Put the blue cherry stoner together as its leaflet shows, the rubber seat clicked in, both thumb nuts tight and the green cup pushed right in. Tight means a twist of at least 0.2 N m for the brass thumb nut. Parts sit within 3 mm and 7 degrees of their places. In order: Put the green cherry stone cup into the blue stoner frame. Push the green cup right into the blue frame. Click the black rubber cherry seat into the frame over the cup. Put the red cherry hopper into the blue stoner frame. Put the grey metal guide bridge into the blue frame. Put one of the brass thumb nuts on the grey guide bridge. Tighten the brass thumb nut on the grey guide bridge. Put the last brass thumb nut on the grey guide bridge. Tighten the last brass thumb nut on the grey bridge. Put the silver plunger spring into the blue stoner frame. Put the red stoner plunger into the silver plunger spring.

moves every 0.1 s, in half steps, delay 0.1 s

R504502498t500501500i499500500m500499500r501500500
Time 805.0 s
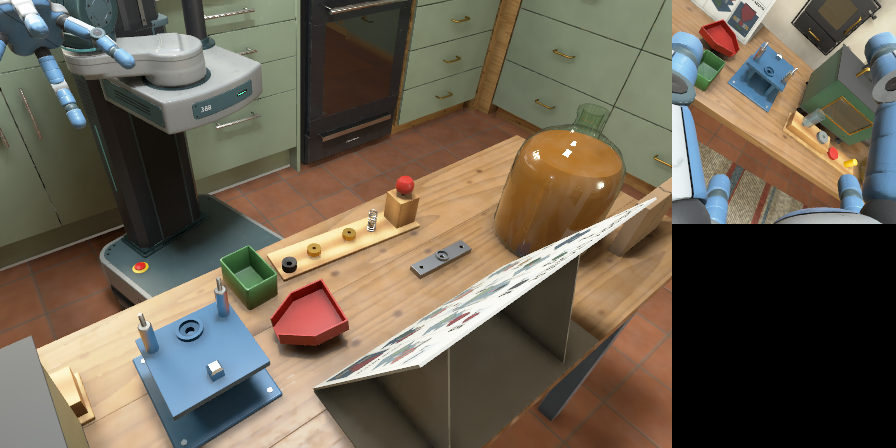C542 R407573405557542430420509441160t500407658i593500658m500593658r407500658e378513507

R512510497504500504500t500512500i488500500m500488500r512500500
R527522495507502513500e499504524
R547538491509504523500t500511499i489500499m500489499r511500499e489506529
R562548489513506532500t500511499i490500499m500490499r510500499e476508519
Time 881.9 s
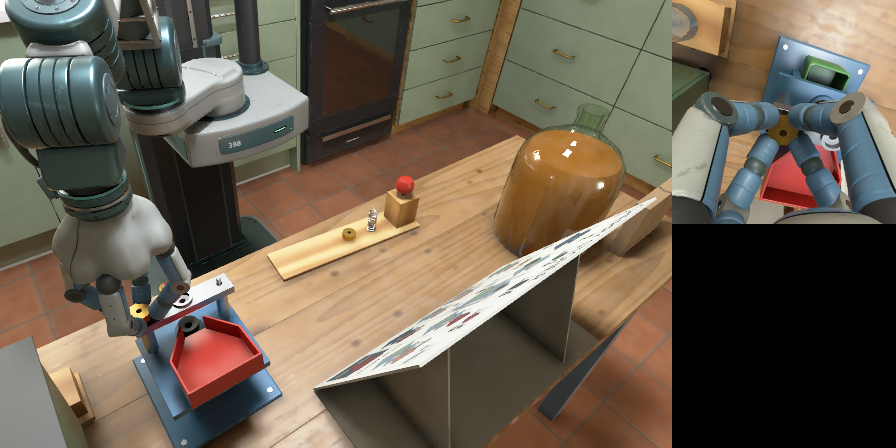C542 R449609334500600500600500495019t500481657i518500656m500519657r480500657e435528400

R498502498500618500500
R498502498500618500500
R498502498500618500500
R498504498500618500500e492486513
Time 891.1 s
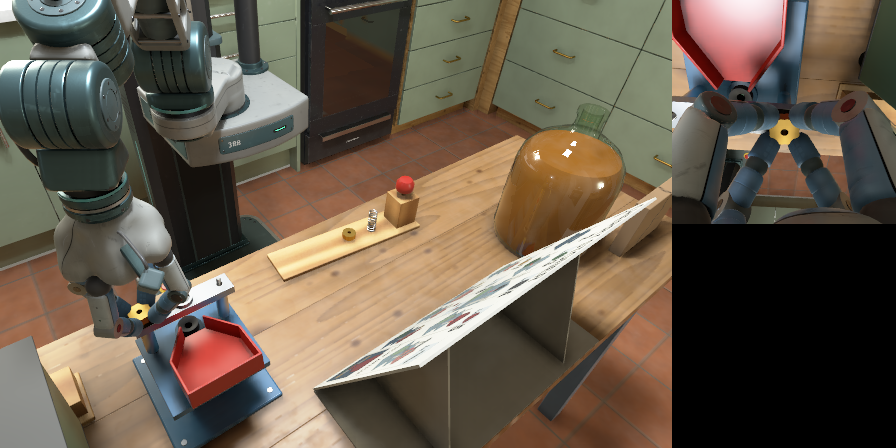C542 R449610334500600500400500506019t500481657i520500657m500519657r482500657e443524400

hold
R500502498500512500500
R500502498500522500500
R500502498500518500500i471499482r527499483
hold
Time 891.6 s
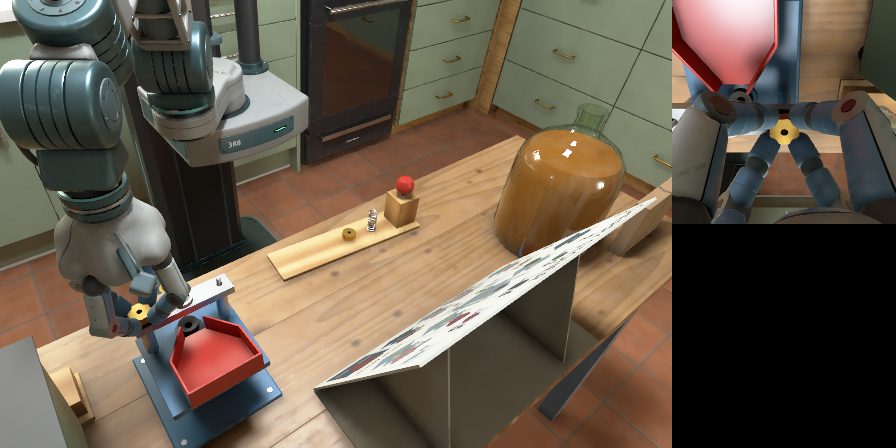C542 R449610334500600500401500515019t500481657i520500657m500519657r482500657e444524400

hold
Rt500514493i478500487m501478488r521500488
Rt500505498i492500497m500492497r507500497
Rt500499500i501500500m500501500r499500500
Rt500497500i503500500m500503500r497500500
Rt500495500i504500500m500505500r495500500
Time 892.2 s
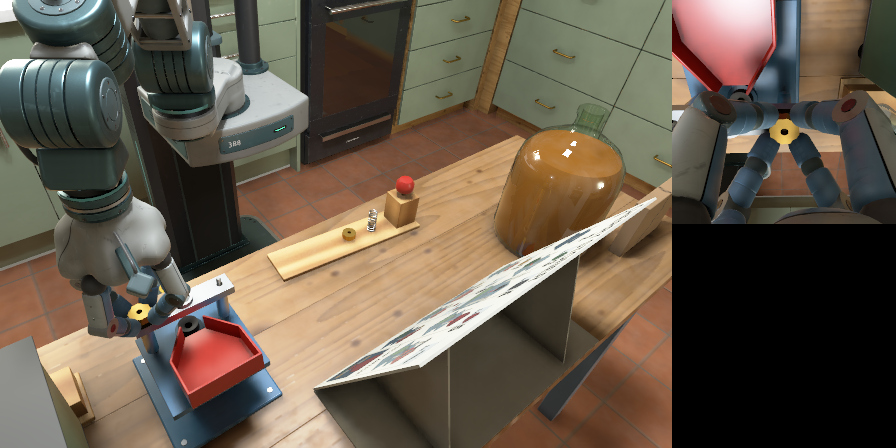C542 R449610334500600500401500516023t500478657i522500657m500521657r480500658e444524400

R502504496t500490500i509500500m500510500r488500500
Ri509500500r490500500
Rt500495500i505500500r494500500
R502498496t500499500m500502500
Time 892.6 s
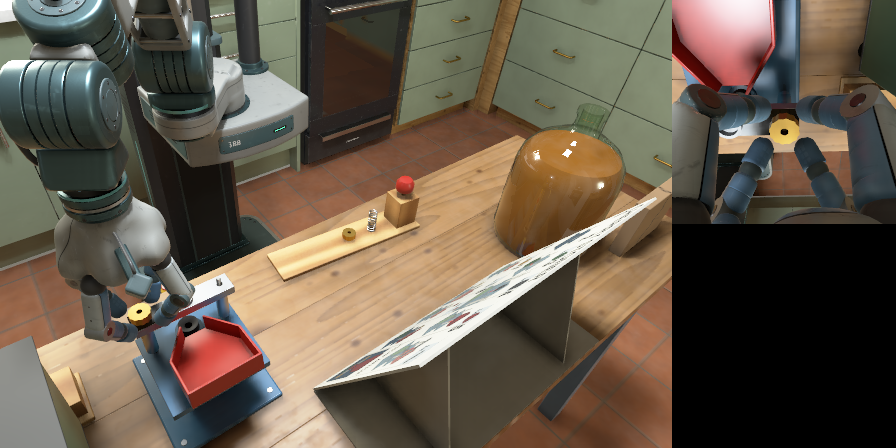C542 R449610334500600500401500516042t500469657i531500657m500530657r470500657e444524400

R502480498
R504462502500496500500
R520452522492480501500
R539454543484460500500t500499500i501500500m500502500r498500500
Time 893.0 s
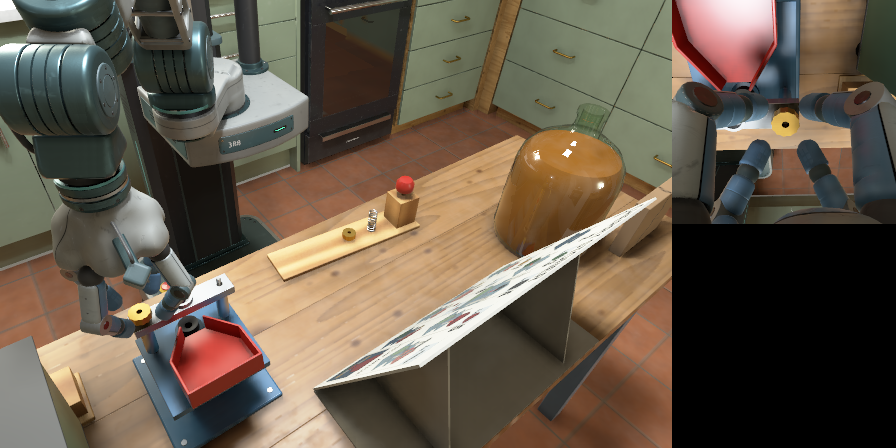C542 R451603336500600497401500511042t500469657i531500657m500530657r470500657e444521405

R559472567473436503500
R568492580467420504500m500501500r499500500
R571506586463412508500
R571514588460412512500e450486637
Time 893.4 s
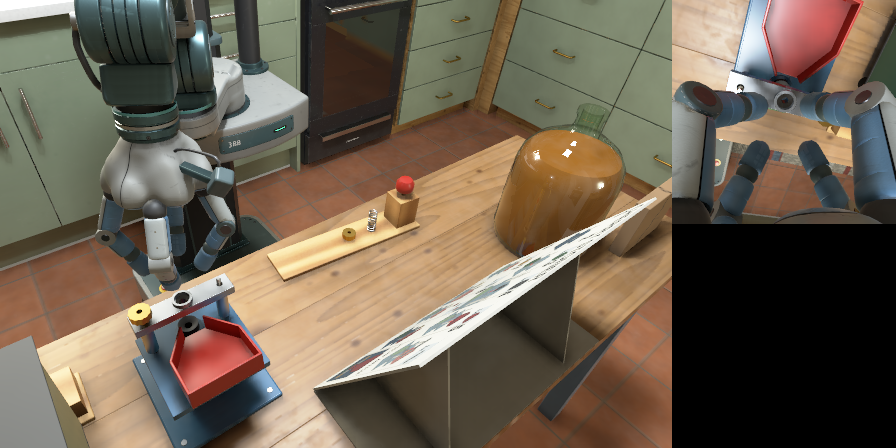C542 R463599349503598478406495466045t500468657i532500657m500532657r468500658e443513430

R571522588460412516500
R567524584462414516500
R562524573472424517500e438516568
R553524562484436518500e437512525
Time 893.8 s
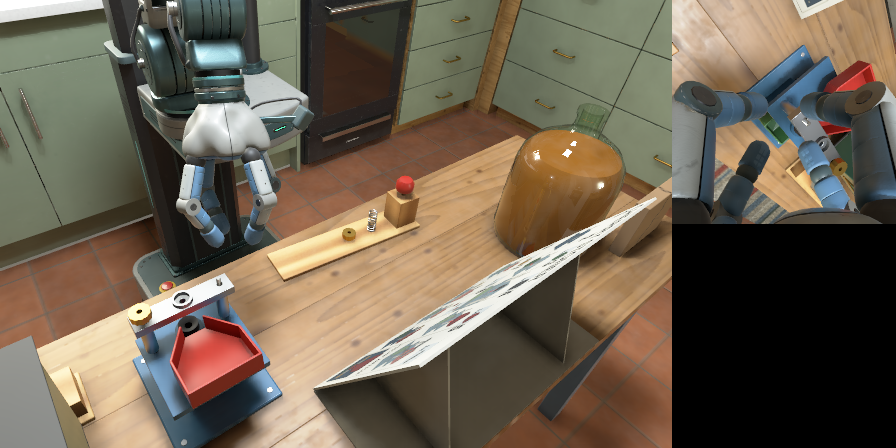C542 R479602368515588455451467420045t500468657i532500657m500532657r468500658e434514447

R548524556490442519500e438504493
R555528563497432526500e457496473
R568534576504416533500e486492464
R577538581512408538500e516494466
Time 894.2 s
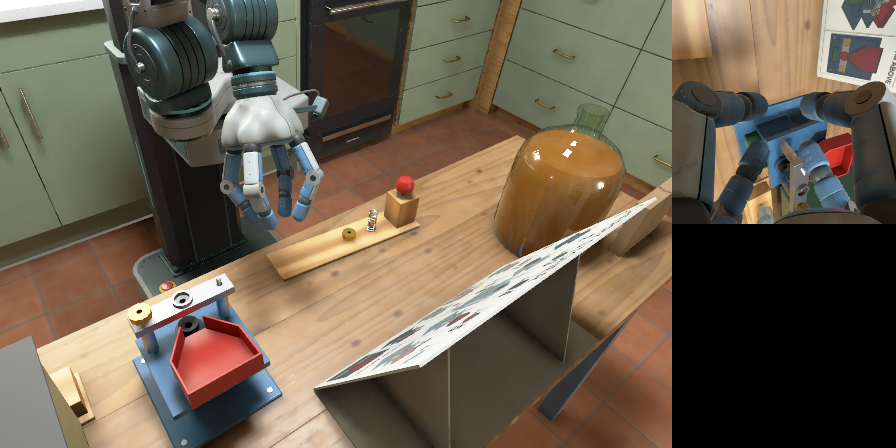C542 R489607380520589458494459409045t500468657i532500657m500532657r468500658e430513440

R575542581516408538500e539500472
R572546576518410536500
R570550572520410534500
R565556566519412530500
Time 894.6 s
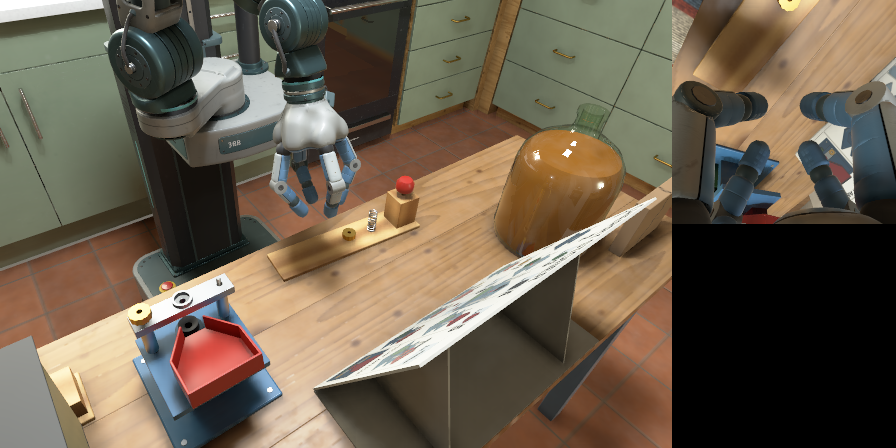C542 R506617399513598484568479429045t500468657i532500657m500532657r468500658e446514433

R556562559517418526500
R542560541516430520500
R526554523512446515500
R513536510507468509500
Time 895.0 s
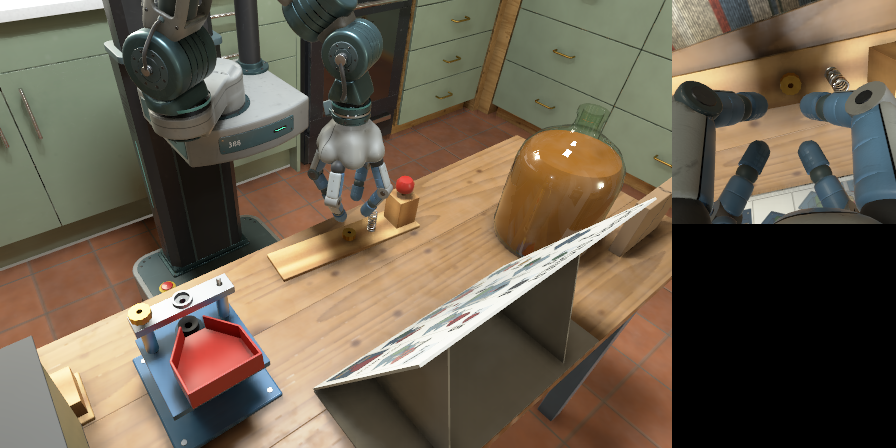C542 R514629409501600499596499472045t500468657i532500657m500532657r468500658e464519428

R506516503
hold
hold
hold
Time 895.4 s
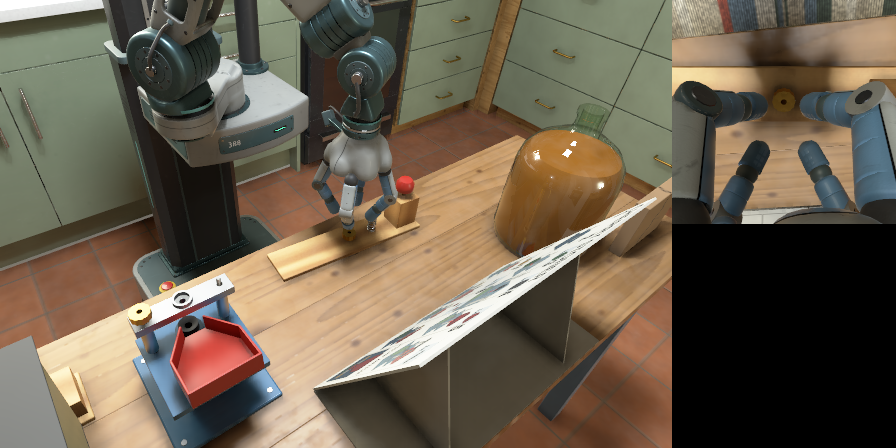C542 R515630410500600500597500476045t500468657i532500657m500532657r468500658e466519427

hold
hold
R502502500
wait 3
R500520500
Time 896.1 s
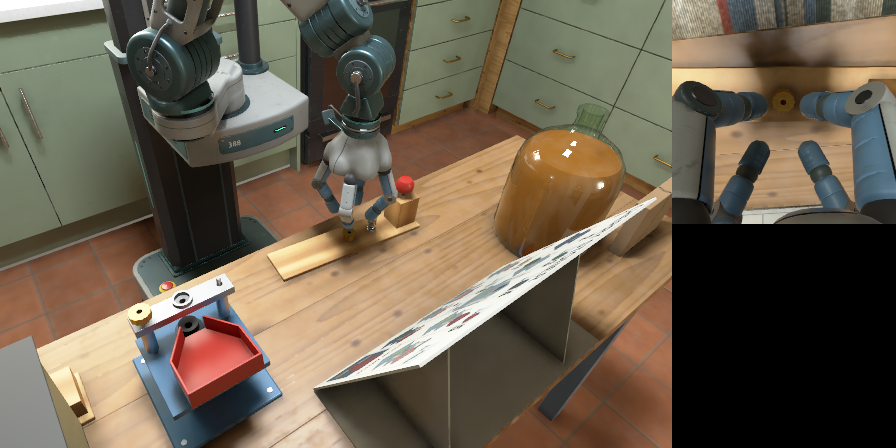C542 R515630410500600500597500476045t500468657i532500657m500532657r468500658e466519427

R500538502
R500552502
R500556500t500504500i496500500m500496500r504500500
R500550498t500502500i496500499m500495499r505500499
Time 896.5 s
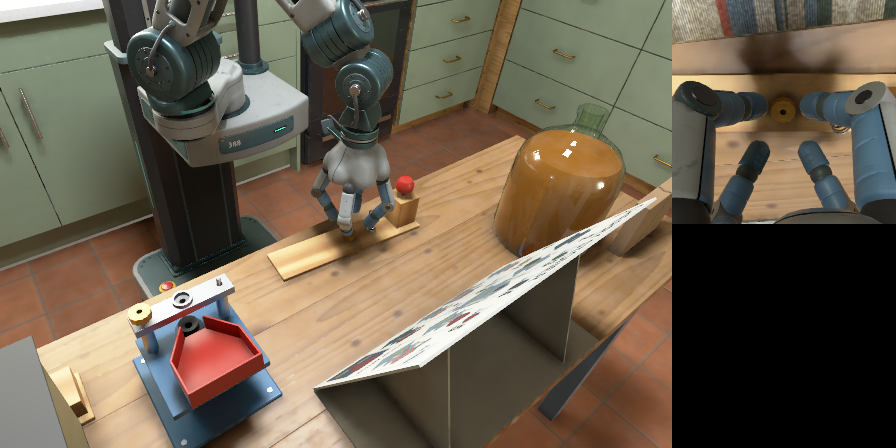C542 R515638411500600500597500476044t500468657i532500657m500532657r468500658e471522426

R500538498t500503500i497500500m500496500r504500500
R500522498t500503499i494500498m500494498r506500498
Rt500502500i499500500m500499500r501500500
Rt500503499i495500498m500495498r505500498
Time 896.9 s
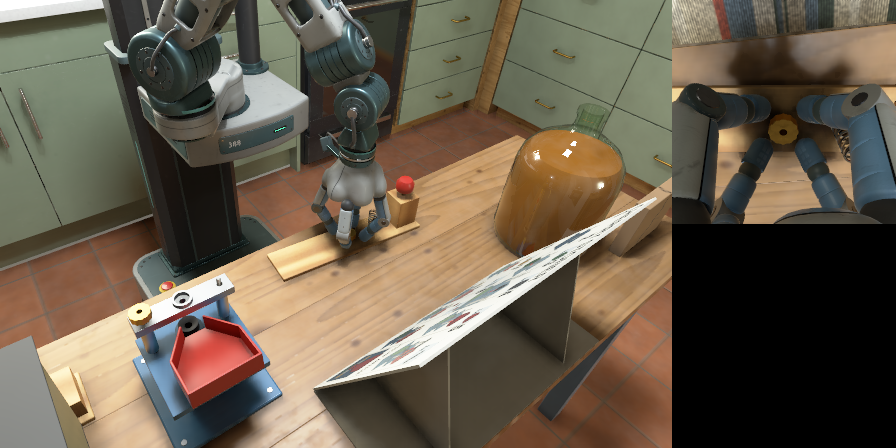C542 R514644411500600500597500476034t500473657i526500656m500526656r474500657e474524424

R502502498t500503501i498500501m500498501r502500501
Rt500510501i491500501m500491501r510500501
Rt500510501i491500502m500492502
Rt500502498i497500498m500496498r504500498
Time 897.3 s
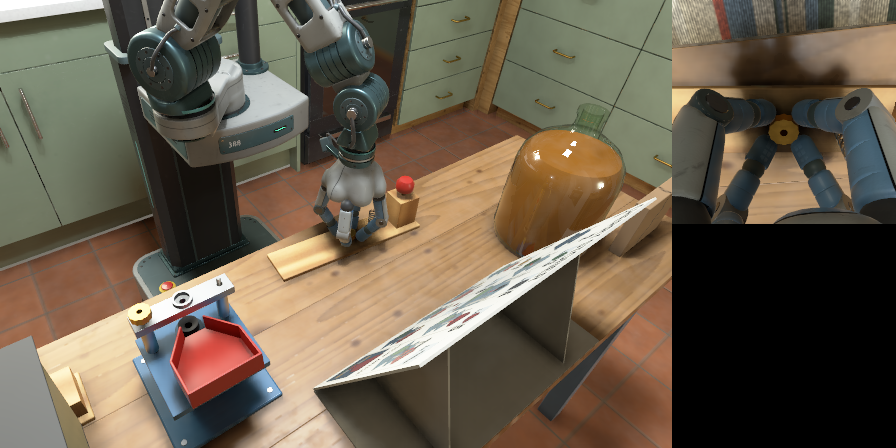C542 R514644411500600500597500476022t500479659i521500658m500521658r479500658e474524424

Rt500504496i491500494m500490494r509500494
R502506498502498500500t500509494i484500490m500484490r516500490
Rt500509495i485500492
R502502498500500500500m500486493
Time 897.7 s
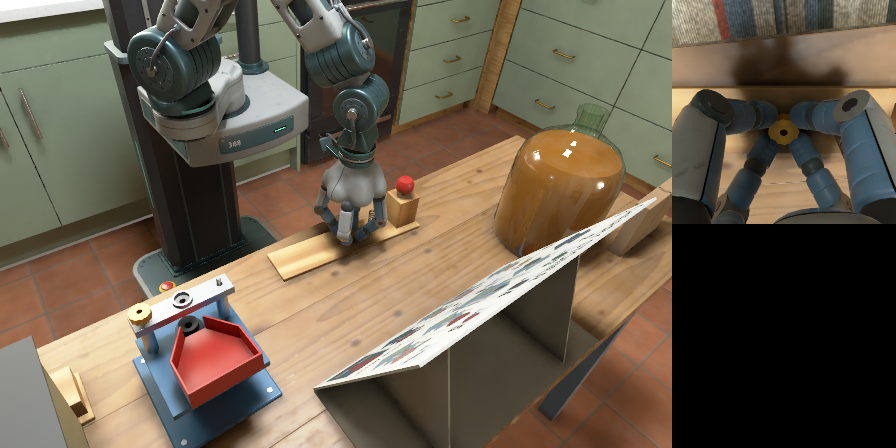C542 R514644411500600500597500477020t500480656i520500656m500519656r481500656e474524424

Rr514500493
hold
hold
R500484498
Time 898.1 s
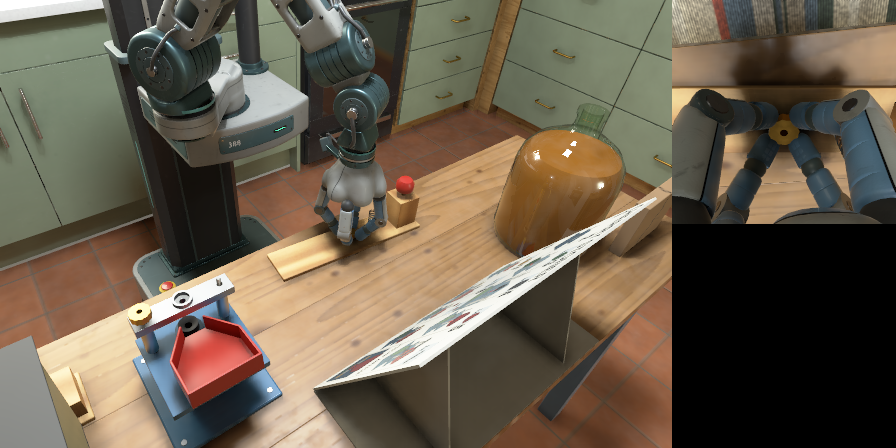C542 R515644411500600500597500477020t500480656i520500656m500519656r481500656e474524424

R498460496500498500500
R491438487494484495500
R483426474487468492500
R467420456477448489500
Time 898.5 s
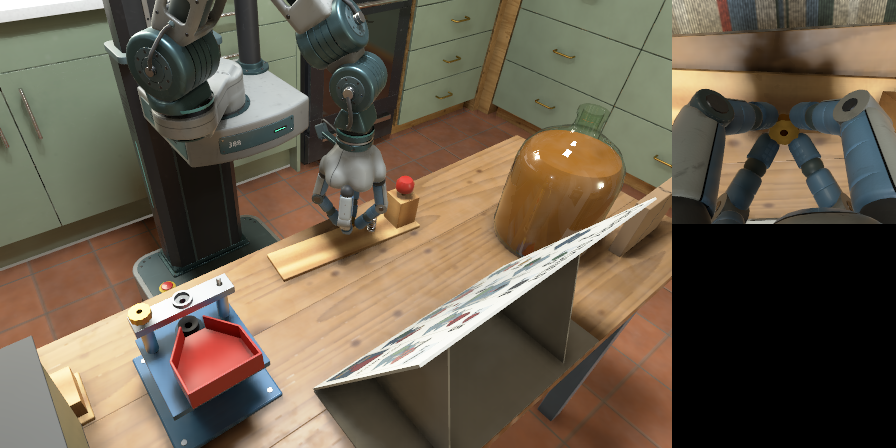C542 R512630407505600494600495493020t500480656i520500656m500519656r481500656e464518428

R453422438469432488500
R444428425463424492500
R441436419458424499500
R439444417455426509500
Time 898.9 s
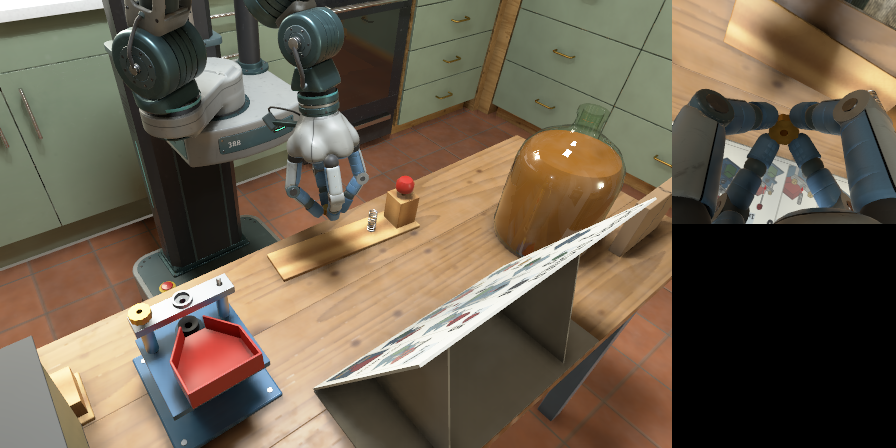C542 R500614391518594473588497547020t500480656i520500656m500519656r481500656e440513435

R437450414454428517500t500507497
R436454410455430525500
R434460406458432532500
R434466404477432542500
